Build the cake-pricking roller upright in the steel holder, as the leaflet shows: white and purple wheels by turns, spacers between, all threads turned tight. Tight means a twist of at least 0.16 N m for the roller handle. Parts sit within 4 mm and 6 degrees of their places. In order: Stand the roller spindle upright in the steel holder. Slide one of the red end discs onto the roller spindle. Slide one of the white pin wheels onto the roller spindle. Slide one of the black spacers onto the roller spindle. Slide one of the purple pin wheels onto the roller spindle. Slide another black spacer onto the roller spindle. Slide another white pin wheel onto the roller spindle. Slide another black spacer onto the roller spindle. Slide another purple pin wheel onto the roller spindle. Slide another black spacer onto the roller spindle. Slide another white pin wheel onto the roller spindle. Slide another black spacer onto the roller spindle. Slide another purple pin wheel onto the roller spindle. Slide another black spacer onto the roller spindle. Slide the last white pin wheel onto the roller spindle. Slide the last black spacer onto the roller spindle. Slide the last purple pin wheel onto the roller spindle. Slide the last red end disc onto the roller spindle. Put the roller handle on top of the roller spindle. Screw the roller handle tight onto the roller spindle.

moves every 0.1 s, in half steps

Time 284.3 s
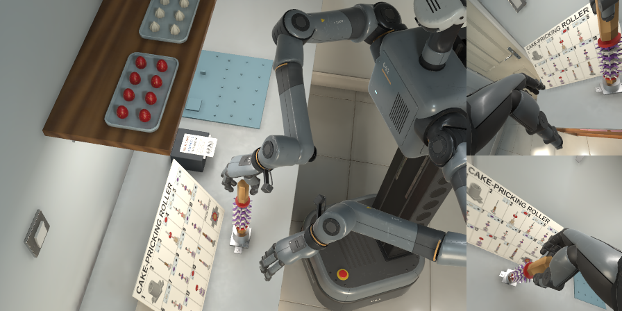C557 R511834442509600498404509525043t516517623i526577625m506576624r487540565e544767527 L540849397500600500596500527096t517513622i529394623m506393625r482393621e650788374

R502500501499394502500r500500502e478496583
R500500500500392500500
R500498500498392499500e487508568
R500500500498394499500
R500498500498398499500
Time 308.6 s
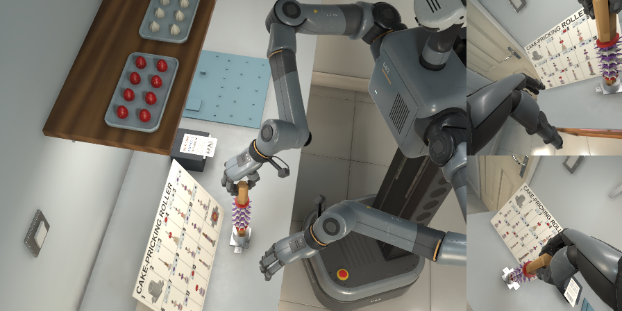C557 R512835443509600501401509486020t514529623i525566625m506563624r487542557e541769537 L540849397500600500596500527096t517513622i529394623m506393625r482393621e649788374

R500502500500542500500t508527490r500501500e509494464
R501500498500542500500
R500500500501542498500
R498502499501542498500
R498502499501542498500t511527491
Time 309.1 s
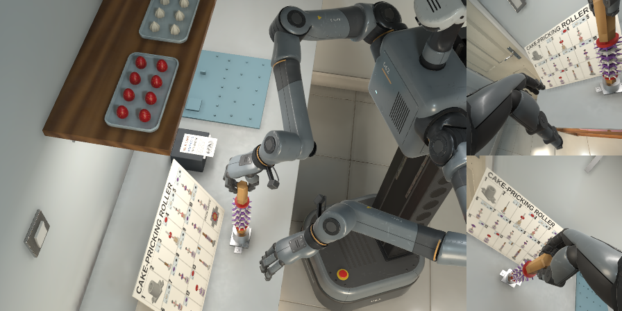C557 R512835443508600498403509524019t512529623i525565625m506563624r486543557e543769528 L540849397500600500596500527096t517513622i529394623m506393625r482393621e649788374

R500502500500540497500
R500502500500528500500
R498502499500512500500t513527490
hold
hold
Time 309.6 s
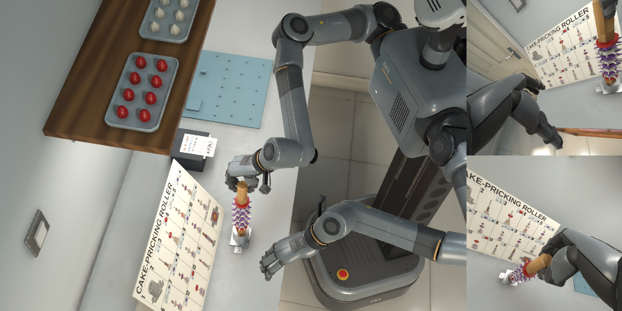C557 R512834443508600496410509542019t512529623i525565625m506563624r486543557e545770524 L540849397499600500596500527096t517513622i529394623m506393625r482393621e649788374

Rt508515496i499491498m500494498
Rt500502500i500499500m500499500
Rt500499500i500501500m500501500
Rt500499500i500501500m500502500
Rt501499500i500502500m500503500
Rt501498500i500503500m500503500
